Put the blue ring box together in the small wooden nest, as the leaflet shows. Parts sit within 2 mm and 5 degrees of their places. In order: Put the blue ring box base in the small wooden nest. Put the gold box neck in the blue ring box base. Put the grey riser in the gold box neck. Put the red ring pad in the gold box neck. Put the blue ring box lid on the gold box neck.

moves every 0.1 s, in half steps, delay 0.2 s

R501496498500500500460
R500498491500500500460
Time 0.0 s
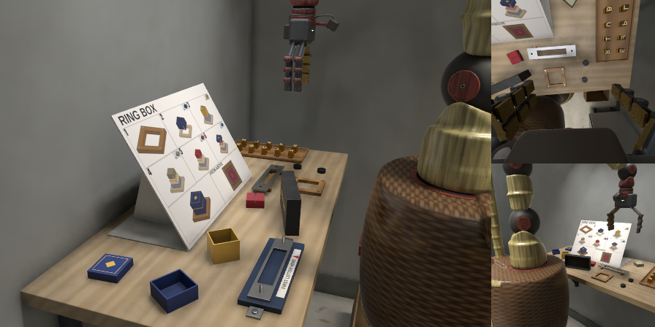C520 R539544529500600501535500594132e592421457

R495502481500502500460
R486510461
R475516439500504500460
R466522419500506500460
R460524406500506500460
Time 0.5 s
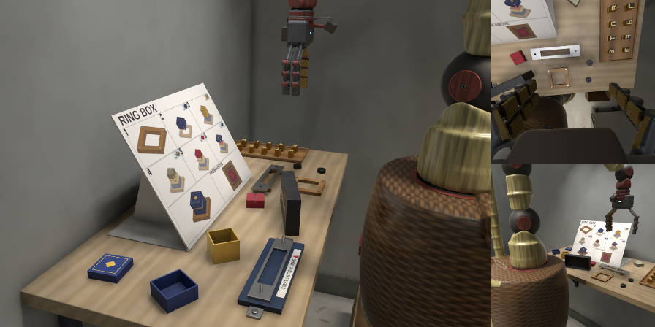C520 R535547522500600501537499593117e592421454

R457526398499508502460
R458528396499510502500
R457530398499510502500
R457528400499510502500
R457528398497512501500
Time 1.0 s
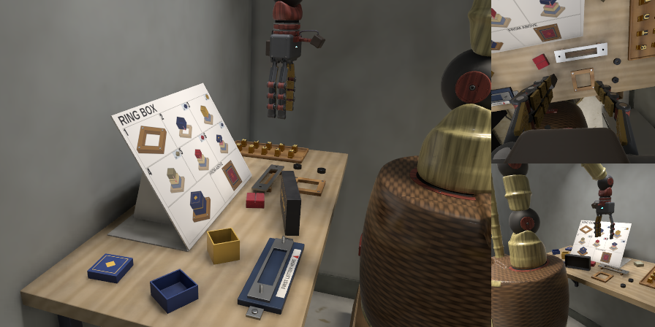C520 R523554497500600502544498590072e590421448

R457530398497512501500
R457530400497512501500
R458530401497512501500
R458532401497512501500
R458532401497514503500
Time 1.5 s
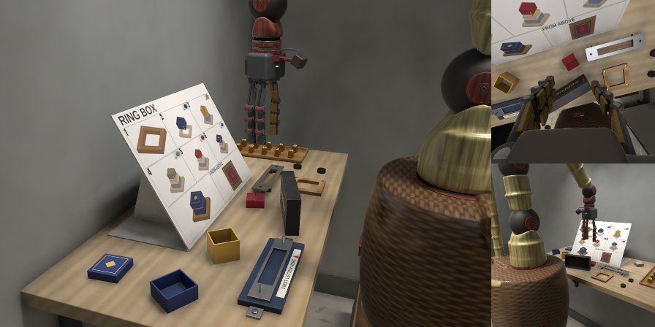C520 R511563471501600501553498585069e583423444

R456532402498514504500
R458532403499514502500
R458532401497512501500
R457532400497512501500
R456532402497512503500
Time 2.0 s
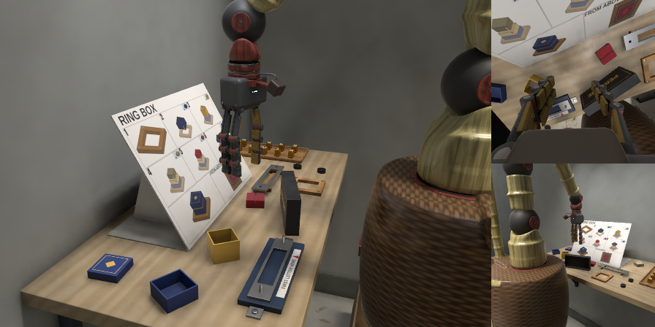C520 R499572445501600502563498578069e571427437

R456530402497512503500
R458530403497512501500
R458530401497512501500
R457530400497510501500
R456530402497510501500
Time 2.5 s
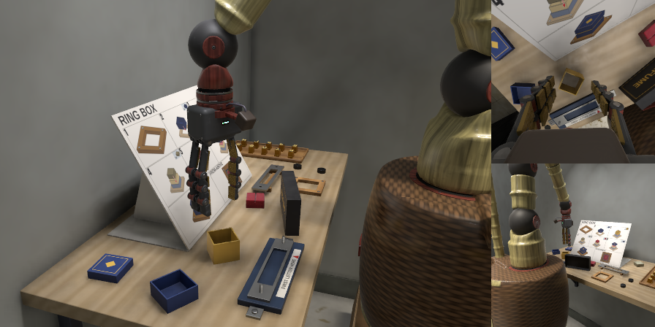C520 R487581419501600501571499570069e557435427

R457530405497508501500
R461528411498508504500
R466524424498506504500
R473518438
R482512457497502501500
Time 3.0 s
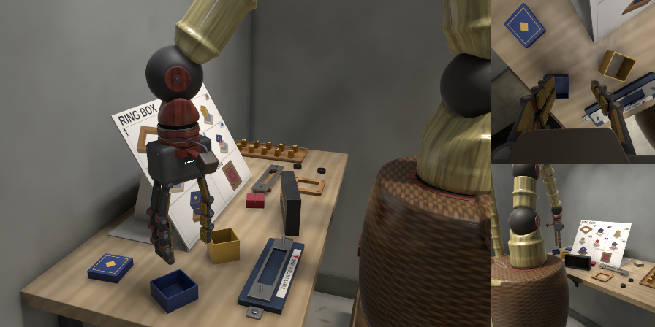C520 R476589397500600501576499565069e547442417

R489508475
R496504489
hold
hold
R502496501
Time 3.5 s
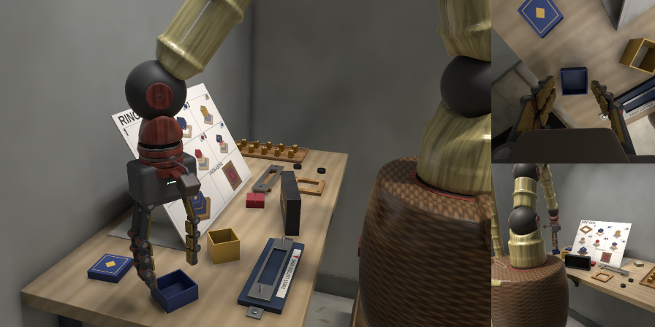C520 R472592389500600500577500564069e542447411

hold
hold
R504494502
hold
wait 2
R504502502
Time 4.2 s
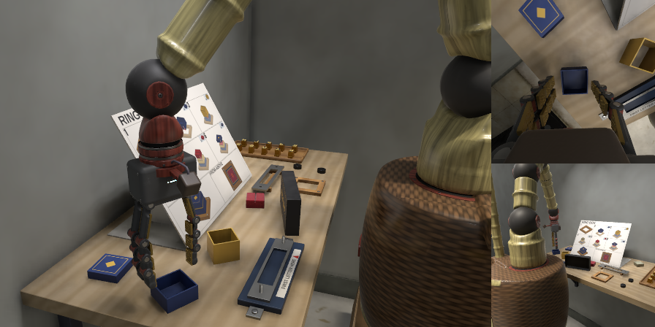C520 R472592389500600500577500564069e542447412

R504508502
R507520503
R507530503
R507532503
R504526502
R504514502
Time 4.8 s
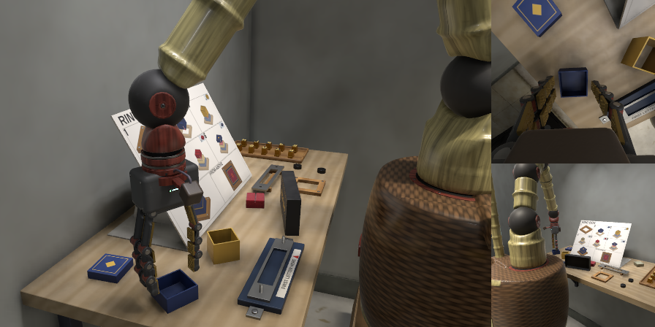C520 R473596389500600500577500564069e540449411

R504506502499500502483
R502500501
R504500502500500500500
hold
hold
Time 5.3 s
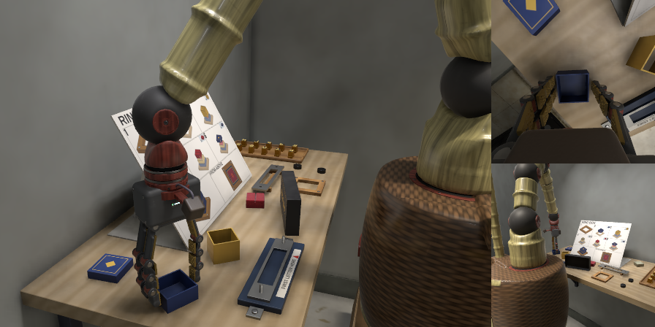C520 R473601389500600500577500564066e538452410

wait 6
R504498502
hold
hold
R504486502
R505474504
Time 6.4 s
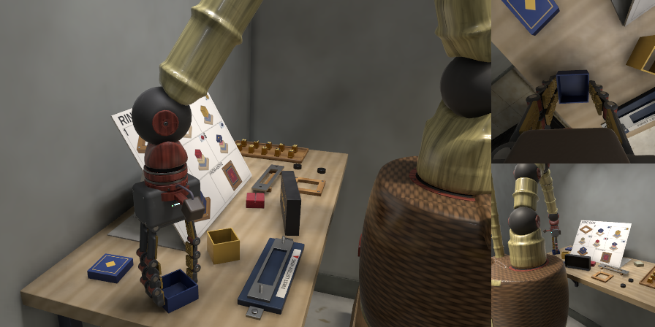C520 R473601389500600500577500564056e538452410

R510454517
R521442536499498502500
R533436560499494502500
R542440578499492502500
R546450588499490502500
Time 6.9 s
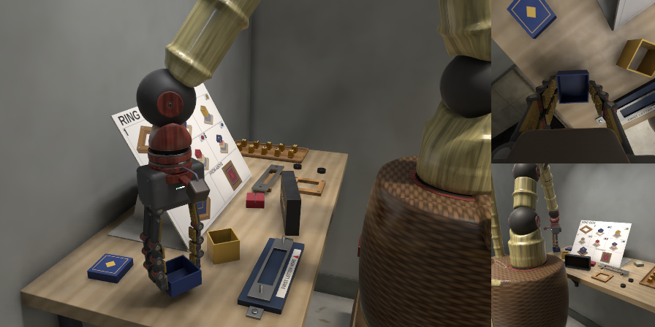C520 R476592394499600500576501565056e546443416

R549458592500490500500
R550466594500488500500
R550470594499488502500
R552476595501488503500
R553478598501486503500
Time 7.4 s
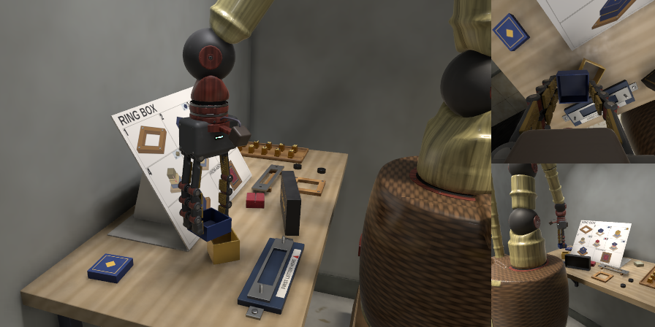C520 R489581417497600498569504572056e561433429

R553482598501486503500
R554484596501486503500
R556484597501486503500
R556484597500484504500
R556482597500484504500
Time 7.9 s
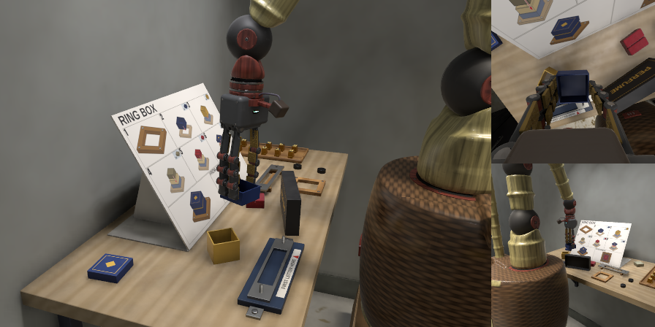C520 R501577439494600496561507579056e573428437

R556480597501484503500
R557482595501486503500
R557484595501486503500
R557490595503486503500
R558494596503486503500
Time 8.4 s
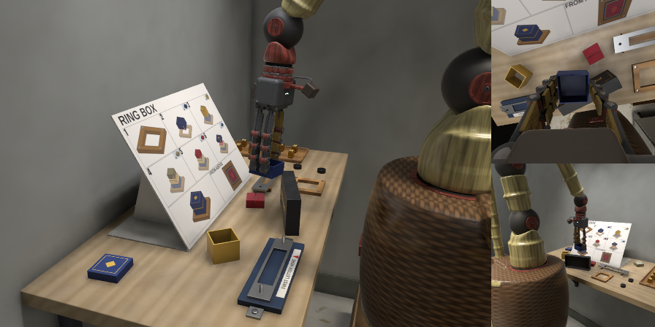C520 R517573466490599494548510587056e588424444

R562508593501486503500
R563518591501488503500
R561536586501490503500
R558550578504490502500
R552562566504490502500
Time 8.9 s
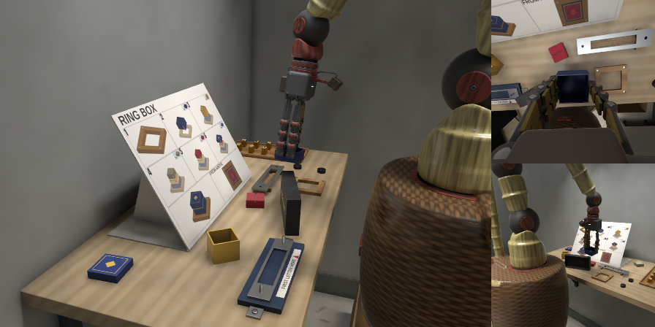C520 R533574489487599492537512592056e591426452

R544564554502492501500
R534560541502494501500
R527550527502496501500
R517536516
R509524508502498501500
